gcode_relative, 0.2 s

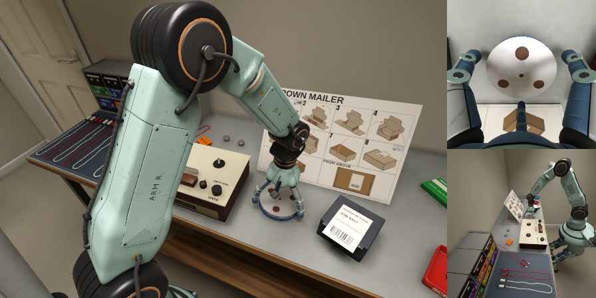R 359 -210 855, -1 0 -100, 58 81 0, 142, tips 0 -79 146, 68 40 147, -69 40 147. Base. Camera -108 -242 1454, 69 31 -65, 33 -94 -8

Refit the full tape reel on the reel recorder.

G91 G1 X0.4 Y-0.2 Z-7.7 A0.0 B0.0 C0.0 S141.6
